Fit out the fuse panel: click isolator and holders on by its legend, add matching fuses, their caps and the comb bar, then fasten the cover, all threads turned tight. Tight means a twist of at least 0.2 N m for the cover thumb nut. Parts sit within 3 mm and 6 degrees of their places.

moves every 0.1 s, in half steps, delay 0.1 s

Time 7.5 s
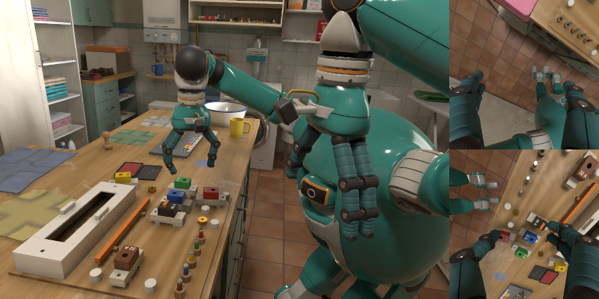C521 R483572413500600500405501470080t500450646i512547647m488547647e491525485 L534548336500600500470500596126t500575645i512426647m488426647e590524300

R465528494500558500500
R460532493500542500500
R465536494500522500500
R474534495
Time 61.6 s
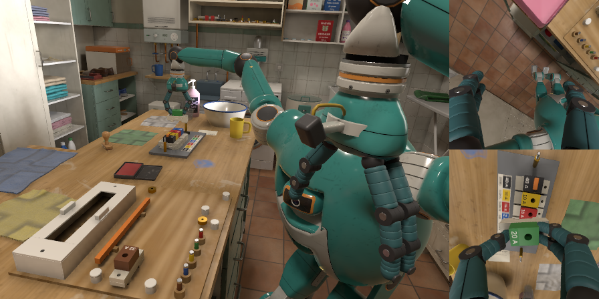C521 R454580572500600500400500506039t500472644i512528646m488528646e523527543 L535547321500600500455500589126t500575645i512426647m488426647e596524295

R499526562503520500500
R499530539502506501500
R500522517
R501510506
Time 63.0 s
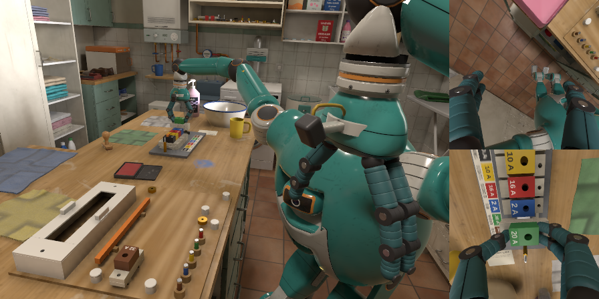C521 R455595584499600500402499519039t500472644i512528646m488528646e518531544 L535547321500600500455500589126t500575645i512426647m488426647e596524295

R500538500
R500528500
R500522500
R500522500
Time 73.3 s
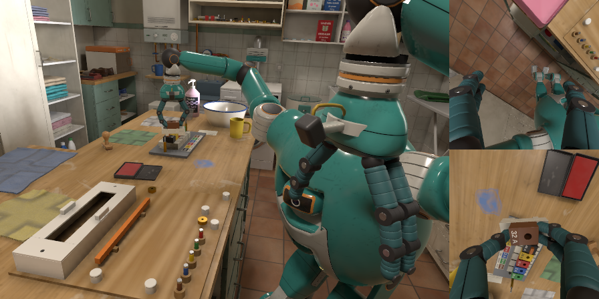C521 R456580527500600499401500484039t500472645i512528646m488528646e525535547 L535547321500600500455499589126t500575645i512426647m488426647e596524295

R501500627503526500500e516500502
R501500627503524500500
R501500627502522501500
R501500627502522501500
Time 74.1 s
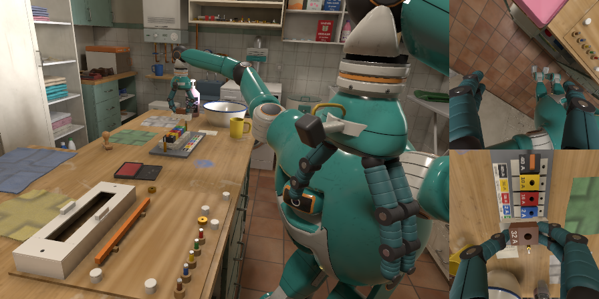C521 R457580581500600500402500517039t500472645i512528646m488528646e522535547 L535547321500600500455500589126t500575645i512426647m488426647e596524295

R497524562
R497528538
R497522515
R498510503
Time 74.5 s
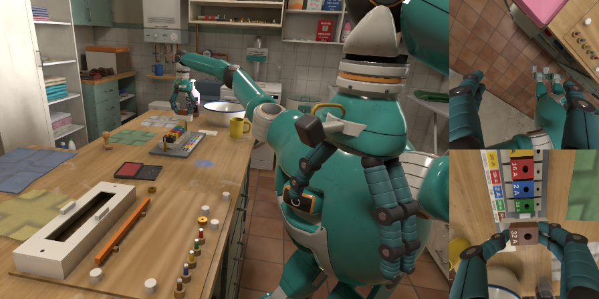C521 R457585593500600500402500520039t500472645i512528646m488528646e513538545 L535547321500600500455500589126t500575645i512426647m488426647e596524295

hold
hold
hold
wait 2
R497518500
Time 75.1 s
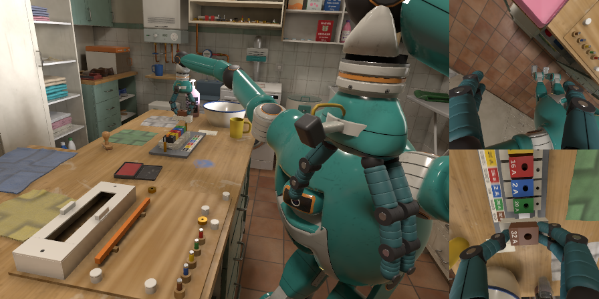C521 R457586593500600500402500519039t500472645i512528646m488528646e513538545 L535547321500600500455500589126t500575645i512426647m488426647e596524295

R497538500503500500500
R499552502
R500552500
R500536500
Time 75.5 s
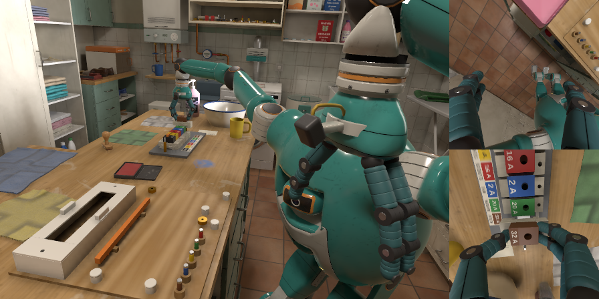C521 R456595593500600501402500520039t500472645i512528646m488528646e514539546 L535547321500600500455500589126t500575645i512426647m488426647e596524295

R500518500
hold
hold
hold
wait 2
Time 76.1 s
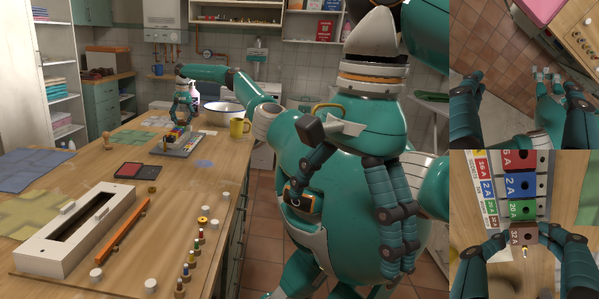C521 R456598593500600501402500520039t500472645i512528646m488528646e514540546 L535547321500600500455500589126t500575645i512426647m488426647e596524295

R501504498
R501508498499500502500
R500512500
R500514500
R500518500
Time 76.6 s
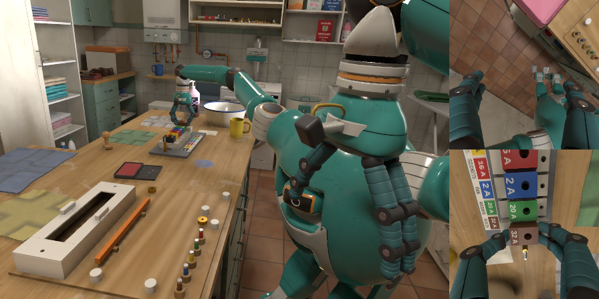C521 R457600593499600501402499520039t500472645i512528646m488528646e515540547 L535547321500600500455500589126t500575645i512426647m488426647e596524295

R502520501e502512504
R500522500
R499522502
R499520502
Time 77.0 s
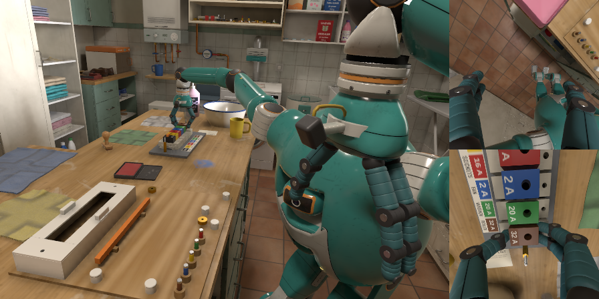C521 R457603593499600501402499520039t500472645i512528646m488528646e516542547 L535548321500600500455499589126t500575645i512426647m488426647e596524295

hold
hold
R499506502t500518494i500486496m500486496
R499502502t500506498i500495499m500495499
R499500502t500499500i500501500m500501500
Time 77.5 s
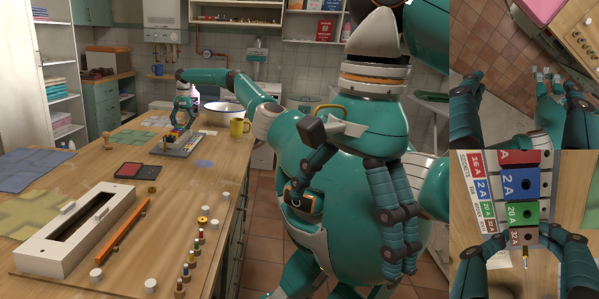C521 R457604593499600501402499520039t500472645i512528646m488528646e515542547 L535548321500600500455499589126t500575645i512426647m488426647e596524295

R500498500t500498500i500502500m500502500
R500494500t500498500i500503500m500503500
R500484500t500497500i500504500m500504500
R500448500t500493500i500507500m500507500
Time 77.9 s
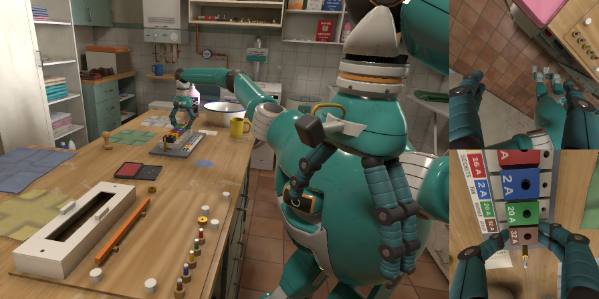C521 R456604593499600501402499520045t500468645i512530646m488530646e515542547 L535547321500600500455500589126t500575645i512426647m488426647e596524295

R501422498
R501442498498500499500t500496500
hold
hold
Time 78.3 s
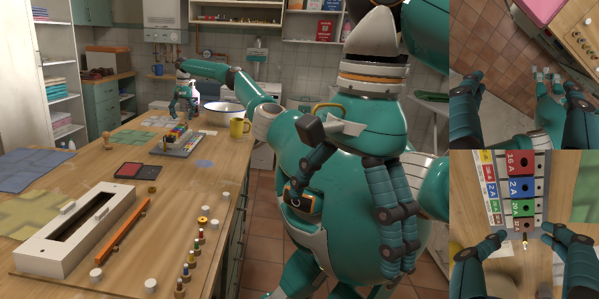C521 R457591593499600501402499520057t500462645i512536646m488536646e514539546 L535547321500600500455500589126t500575645i512426647m488426647e596524295

hold
R499470487t500504500i500496500m500496500
R498442469500498500500t500512500i500488500m500488500
R499444434500488500500i500488500m500488500
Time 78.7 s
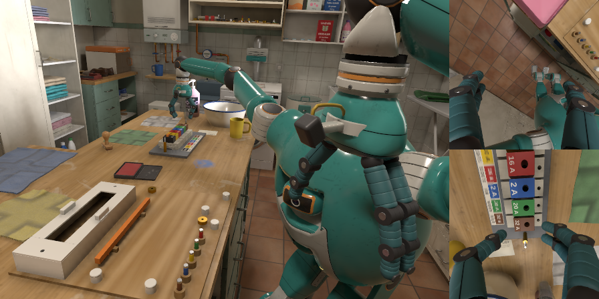C521 R456589592499600500402499519056t500463645i512536646m488536646e514539546 L535547322500600500455500589126t500575645i512426647m488426647e596524295

R497460403500480500500t500512500i500488500m500488500
R496476383500470500500t500501500i500499500m500499500
R496490373498460499500t500508498i500494499m500494499
R497500366498452499500t500504500i500495500m500495500
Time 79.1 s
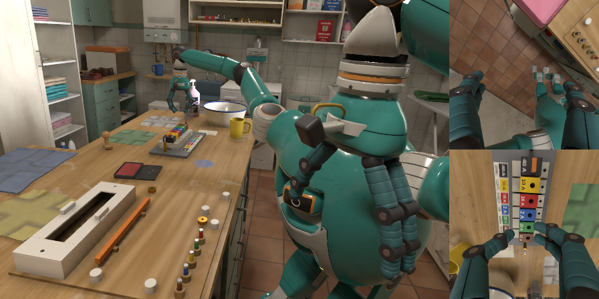C521 R456580574499600501400499506031t500476645i512523647m488524647e524535547 L535547321500600500455500589126t500575645i512426647m488426647e596524295

R495502365498448499500i500495500m500495500
R495502365498444499500t500499501i500499500m500499500e498508503
R495500365498440499500t500509497i500493498m500493498e486512502
R493500364497436500500t500502500i500499500m500499500
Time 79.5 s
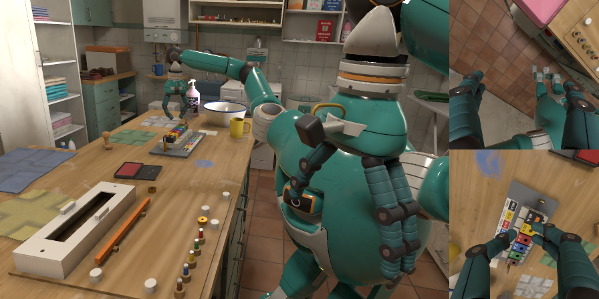C521 R455579545499600501405500469023t500479645i512519646m488519646e528535548 L535547321500600500455500589126t500575645i512426647m488426647e596524295

R493502364497432498500t500508497i500494498m500494498
R495502365497430498500t500499501i500501501m500501501
R495502365498430499500t500497501i500502501m500502501
R497500366498428499500t500495502
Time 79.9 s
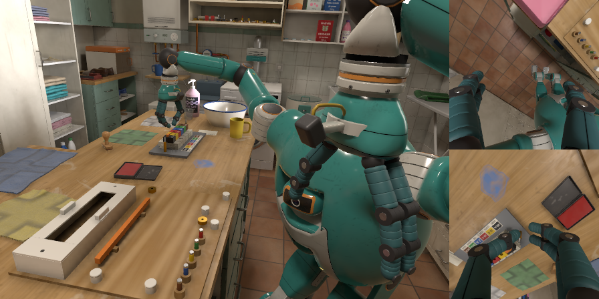C521 R454580516500600501431500427013t500485643i512515645m488515645e520536546 L535547321500600500455500589126t500575645i512426647m488426647e596524295

R502500365498426499500
R507500366498426499500
R511500367498426499500
R517500369498428499500
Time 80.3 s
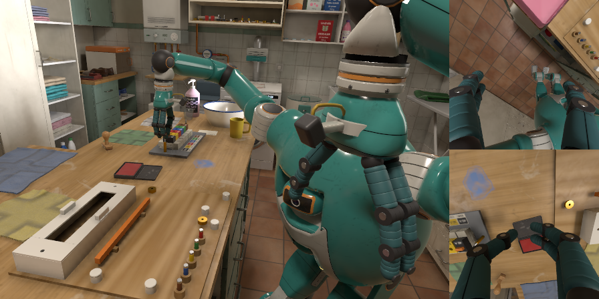C521 R455579487500600501479501402020t500481645i512518646m488518646e504536540 L535547321500600500455500589126t500575645i512426647m488426647e596524295

R524500369498428499500
R530500371498428499500e414500427
R538500371498430499500e420494419
R544500373497432500500
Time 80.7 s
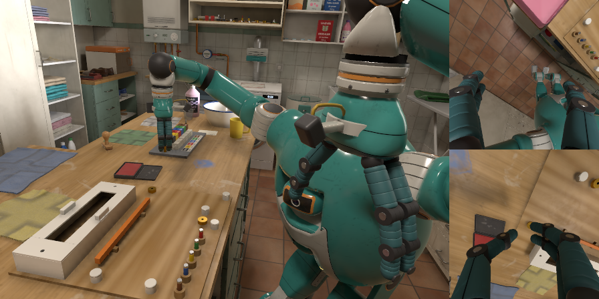C521 R460580459500600501533501405020t500481645i512518646m488518646e484537527 L535547321500600500455500589126t500575645i512426647m488426647e596524295

R551502376498434499500
R559500382500438500500
R565500384500440500500e446496384
R570500385498444499500e460490379
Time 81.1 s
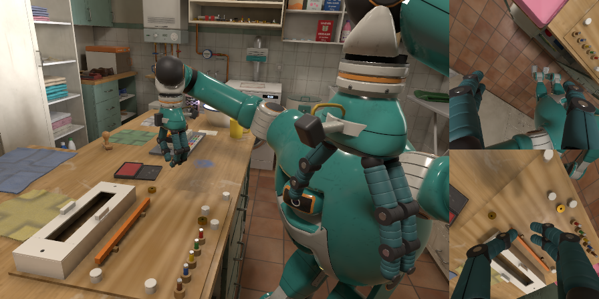C521 R471580433500600501573501432020t500481645i512518646m488518646e469537505 L535547321500600500455500589126t500575645i512426647m488426647e596524295

R571502386498448499500e470492376
R569518392498452499500e479502373
R566536397498458499500e487510379
R550560422498468499500
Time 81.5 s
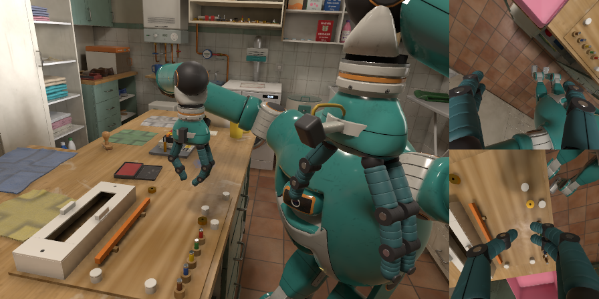C521 R486581409500600501594500466020t500481645i512518646m488518646e462535477 L535547321500600500455500589126t500575645i512426647m488426647e596524295

R531574451497478500500
R515574479498488499500
R505556494
R501536498
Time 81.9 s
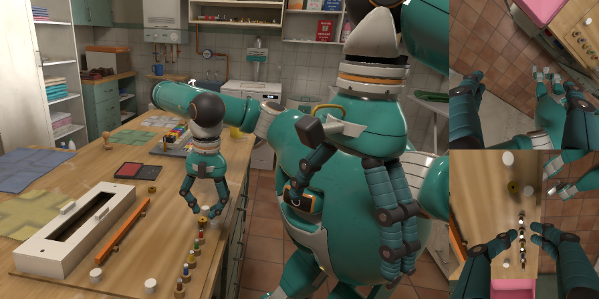C521 R493595397500600501599500483020t500481645i512518646m488518646e461542463 L535548321500600500455500589126t500575645i512426647m488426647e596523295

R500516500
hold
hold
hold
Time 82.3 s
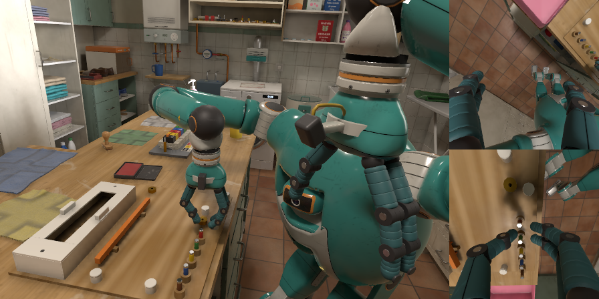C521 R494600397500600500599500484020t500481645i512518646m488518646e460545462 L535547321500600500455500589126t500575645i512426647m488426647e596523295

hold
R500500500
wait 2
R491498498
R484496498
R488500499
hold
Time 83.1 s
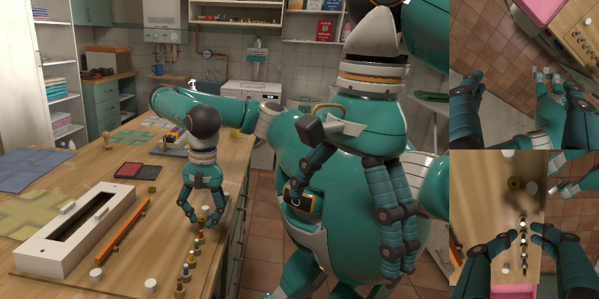C521 R492599396501600500599499483020t500481645i512518646m488518646e460545463 L535547321500600500455500589126t500575645i512426647m488426647e596523295

R500502500
hold
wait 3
R500516500500500503500t500504500i500496500m500496500
R500530500
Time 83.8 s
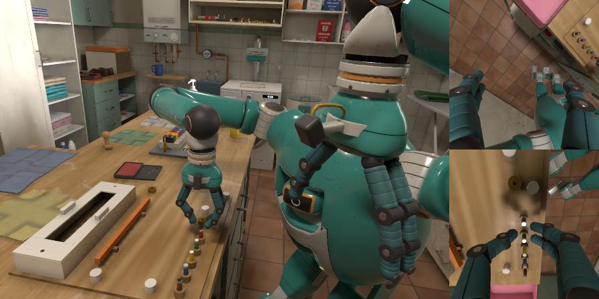C521 R491599396500600500599500483020t500481645i512518646m488518646e460545463 L535547321500600500455500589126t500575645i512426647m488426647e596523295

R500534500t500504500i500495500m500495500
R500528500t500504500i500495500m500495500
R500520500t500504500i500495500m500495500
R500514500t500504500i500495500m500495500
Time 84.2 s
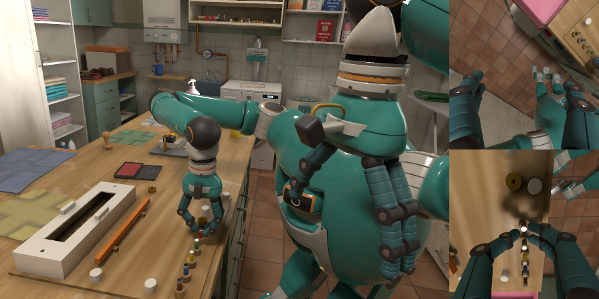C521 R491606396499600500599501484011t500485645i512513646m488513646e459549463 L535547321500600500455500589126t500575645i512426647m488426647e596523295

Rt500504500i500495500m500495500
Rt500499500i500500499m500495500
Rt500501500i500499500m500498500
Rt500504499i500496499m500499499
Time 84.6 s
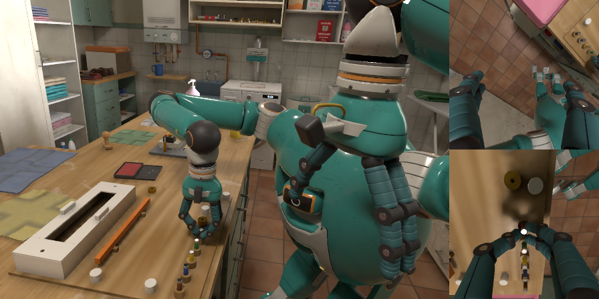C521 R491607396499600500599501484004t500488646i512510647m488507647e459550463 L535547321500600500455500589126t500575645i512426647m488426647e596523295

Rt500507497i500495498m500498498
Rt500505498i500494498
R500496500t500505498m500498499
R500468500i500493498
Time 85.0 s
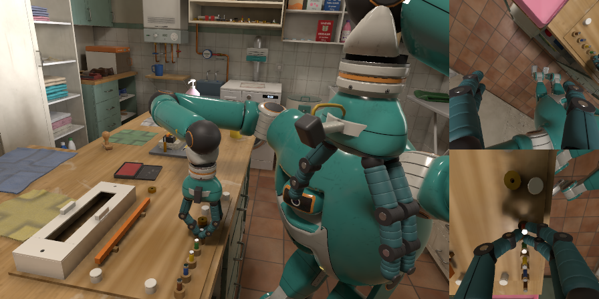C521 R491608396499600500599501484000t500490645i512510647m488505645e459550463 L535547321500600500455500589126t500575645i512426647m488426647e596523295

R498434503500502500500e506456509
R492402511500512500500i500493497
R483388527500524500500
R463404557501538498500
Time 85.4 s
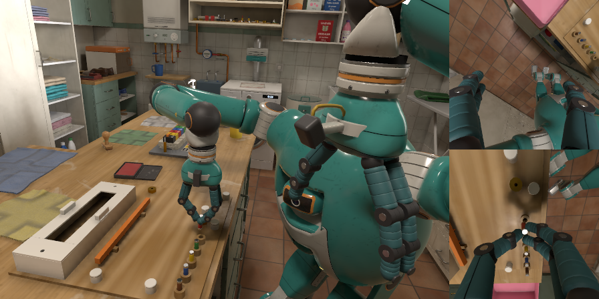C521 R491595397499600500598501480000t500490645i512510647m488504645e460542464 L535548321500600500455500589126t500575645i512426647m488426647e596524295

R446434584501546498500
R434466603501554498500e516488621
R431488611501558498500t500503499m500501501e525496628
R432500613501562498500t500502500i500494498e535502628
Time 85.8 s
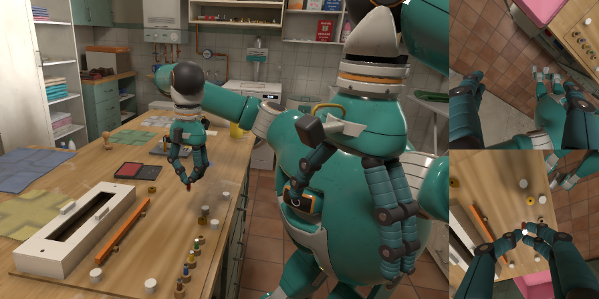C521 R480580413500600500586500449000t500490645i512510647m488504645e463535484 L535548321500600500455500589126t500575645i512426647m488426647e596524295

R436500614500566500500i500495498m500501501e544506619
R441500618500570500500t500502499e556502616
R448500621500574500500
R456500624500576500500
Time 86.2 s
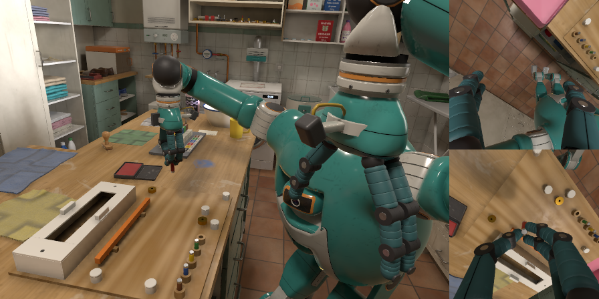C521 R466580438501600499552499415001t500489646i512510647m488505646e472536511 L535547321500600500455499589126t500575645i512426647m488426647e596524295

R465500626501576498500
R469500626500578500500
R475500625500578500500
R481500627500576500500
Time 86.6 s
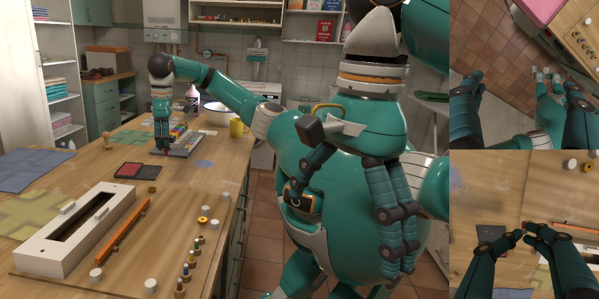C521 R458580465501600498497498400001t500489645i512510647m488505646e489537531 L535547321500600500455500589126t500575645i512426647m488426647e596524295

R485500628500576500500
R488500628500578500500e584502542
R491500630500576500500e577506534
R493500631500574500500e573504526
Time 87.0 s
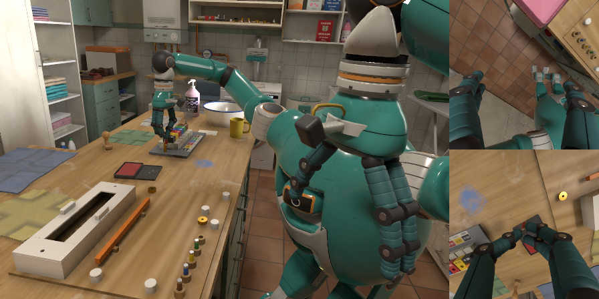C521 R454580492500600496443497418001t500489645i512510647m488505646e508536543 L535547321500600500455499589126t500575645i512426647m488426647e596524295

R493500631499574502500e566498519
R493500631502570501500e553498512
R496498631502566501500t500503499e541496508
R496500631502562501500t500504499i500495498e531496505
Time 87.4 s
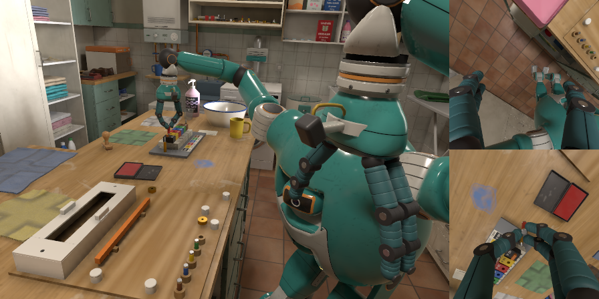C521 R453580521497600496409496460001t500489645i512510647m488505646e522537547 L535547321500600500455499589126t500575645i512426647m488426647e596524295

R493500631502556501500i500494498m500499499e519496501
R494504630502550501500t500505498e506498499
R495510625502546501500
R493524607502534501500i500493497m500499500
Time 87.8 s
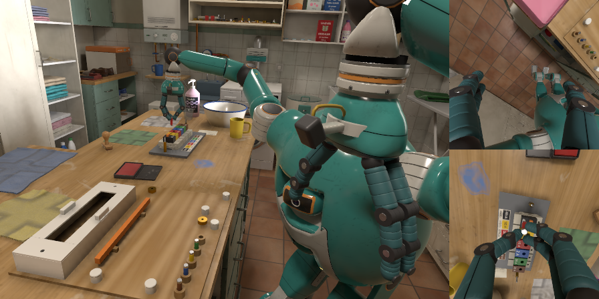C521 R452580549496600497400496501000t500490645i512510647m488504645e526536548 L535548321500600500455500589126t500575645i512426647m488426647e596524295

R494540582502520501500
R496546549502508501500
R498542523502502501500
R497528508t500503499m500501500
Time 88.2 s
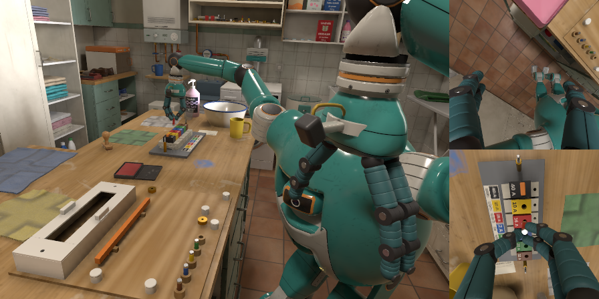C521 R451587567495600498402495520000t500490645i512510647m488504645e524537548 L535547321500600500455500589126t500575645i512426647m488426647e596524295

R499512502t500502499i500495498
R498504499
hold
hold
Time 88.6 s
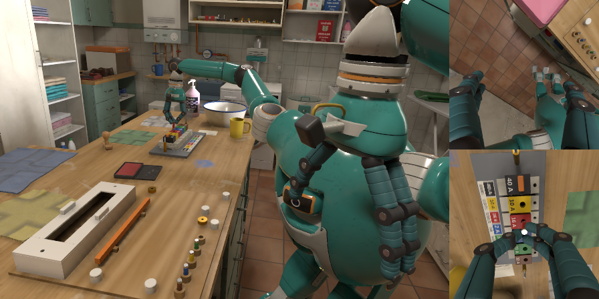C521 R450591568494600498402495520001t500489645i512510647m488504645e524537548 L535547321500600500455500589126t500575645i512426647m488426647e596524295

hold
hold
R498504499502500494500
R497508498504500491500
R497510498503500492500
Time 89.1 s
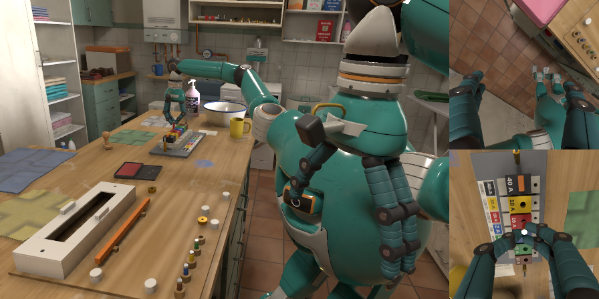C521 R450591568497600499402497519001t500489645i512510647m488504645e523537548 L535547321500600500455500589126t500575645i512426647m488426647e596524295

R500508500
R502508501
R500506500
R500504500
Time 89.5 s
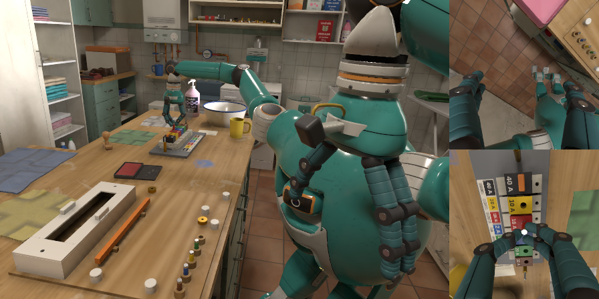C521 R450593568499600500402499519001t500489645i512510647m488504645e522537547 L535547321500600500455500589126t500575645i512426647m488426647e596524295

R500504500
hold
hold
hold
R500510500
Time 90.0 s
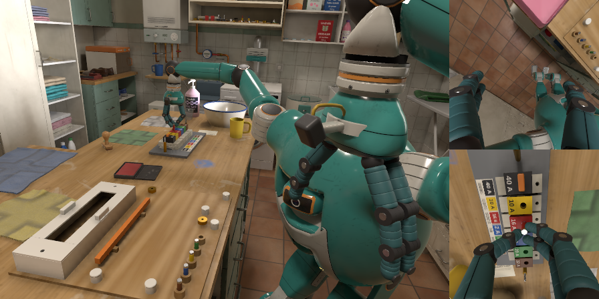C521 R450594568499600500402499519001t500489645i512510647m488504645e522537547 L535547321500600500455500589126t500575645i512426647m488426647e596524295

R500520500
R500522500
R498516499
R500510500
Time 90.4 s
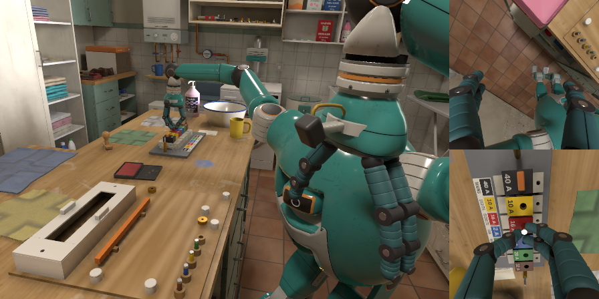C521 R450597568499600500402499519001t500489645i512510647m488504645e522537547 L535547321500600500455500589126t500575645i512426647m488426647e596524295

R500506500
hold
hold
hold
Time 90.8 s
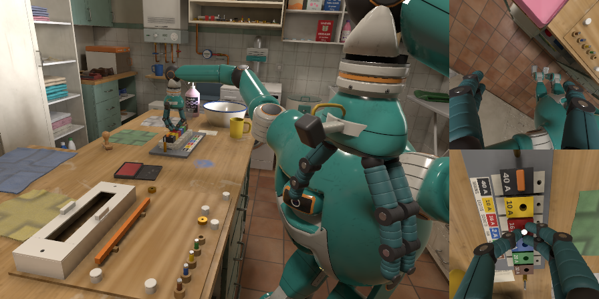C521 R450599568499600500402499519001t500489645i512510647m488504645e522538547 L535547321500600500455500589126t500575645i512426647m488426647e596524295

Rt500501499i500497499
Rt500501500i500499500
Rt500499500i500502500m500502500
Rt500497500i500503500m500503500
Rt500496500i500504500m500505500
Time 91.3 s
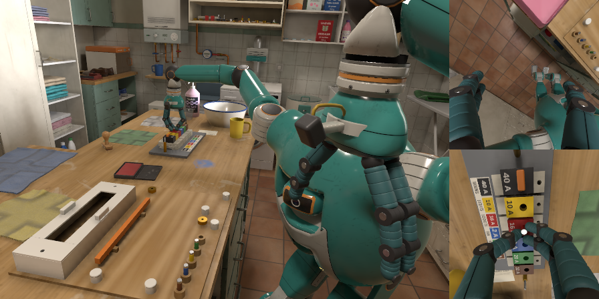C521 R450599568499600500402499519002t500488645i512510647m488505645e522538547 L535547321500600500455500589126t500575645i512426647m488426647e596524295

Rt500493500i500507500m500510501
Rt500495500m500510501
hold
Rm500504501
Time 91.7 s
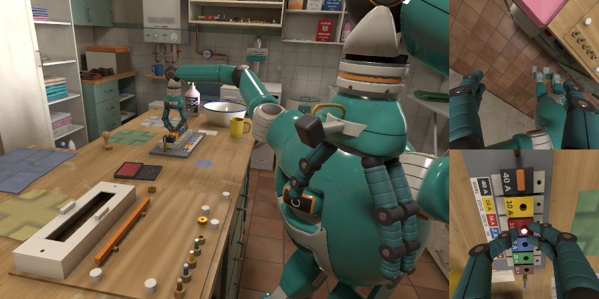C521 R450599568499600500402499519016t500482646i512516647m488513646e522538547 L535547321500600500455500589126t500575645i512426647m488426647e596524295

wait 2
Rm500501500
R500498500
R500496500
R500478497
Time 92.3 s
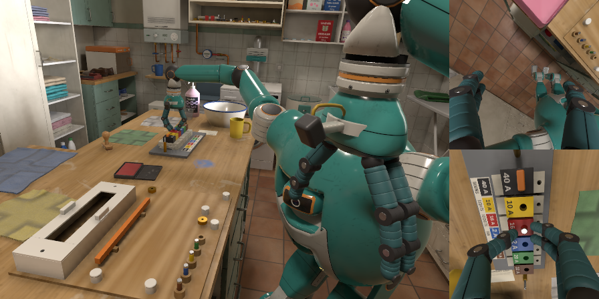C521 R450598568499600500402499519020t500481645i512518647m488518647e522538547 L535547321500600500455500589126t500575645i512426647m488426647e596524295

R500450493
R501430471500494500500e507496500
R503420442500484500500
R502432412500472500500
